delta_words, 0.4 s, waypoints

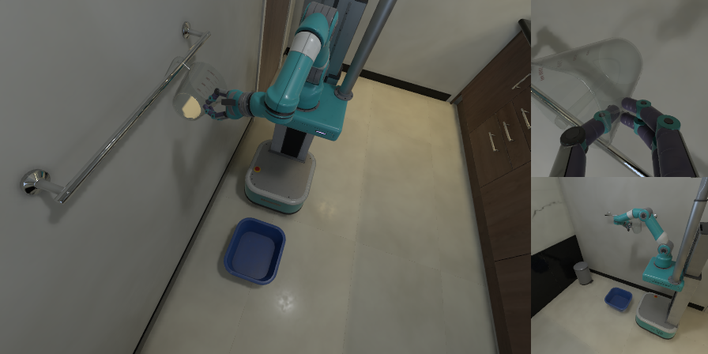R -105 479 514, -79 46 41, -1 65 -76, 0, tips 0 -7 122, 10 9 123, -10 7 123. Camera 1590, 9 85 51, 99 -11 0

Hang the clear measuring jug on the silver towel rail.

R right 2 up 2 tipaway 0 open 23t500485500i500514500m500513500
